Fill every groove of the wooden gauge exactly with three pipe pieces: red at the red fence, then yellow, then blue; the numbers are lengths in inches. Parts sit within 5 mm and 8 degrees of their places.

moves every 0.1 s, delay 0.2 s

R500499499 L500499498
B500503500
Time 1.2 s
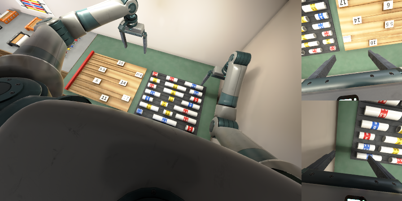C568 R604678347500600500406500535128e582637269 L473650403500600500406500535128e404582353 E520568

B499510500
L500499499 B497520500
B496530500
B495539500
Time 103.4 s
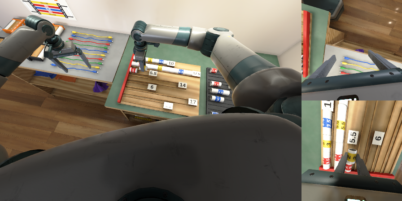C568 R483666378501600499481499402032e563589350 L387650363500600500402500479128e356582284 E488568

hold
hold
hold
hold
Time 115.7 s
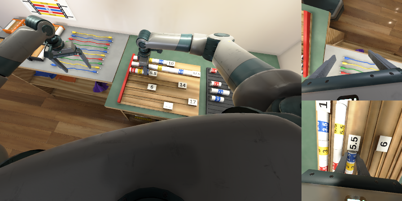C568 R491677377500600500481500402032e569594347 L387650363500600500402500479128e356582284 E488568

hold
hold
hold
hold
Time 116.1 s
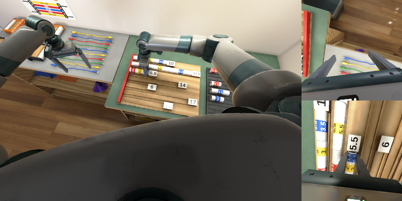C568 R491678377500600500481500402042e569595347 L387650363500600500402500479128e356582284 E488568

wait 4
R502499499
hold
hold
hold
R501487500
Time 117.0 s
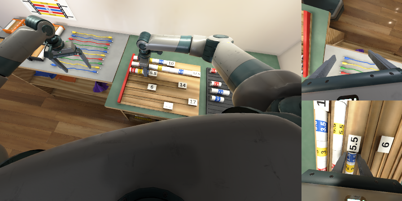C568 R491678377500600500481500402042e569595347 L387650363500600500402500479128e356582284 E488568

R504474499
R517461497
R533458493
R551466489
R563479487500499500500
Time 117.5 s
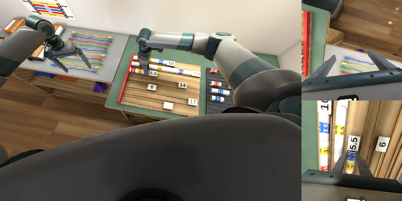C568 R494670376500600500481500402042e575590348 L387650363500600500402500479128e356582283 E488568

R570490486e564488484
R572496485e566488479
R573499485499500500500
R573499484
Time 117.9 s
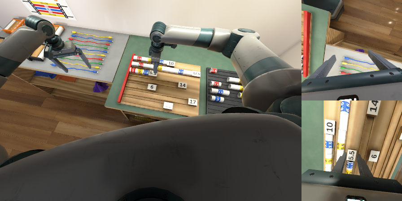C568 R513663373500600501482501402042e596586343 L387650363500600500402500479128e355582284 E488568

R573499485
R573499485
R573499485
R572500484
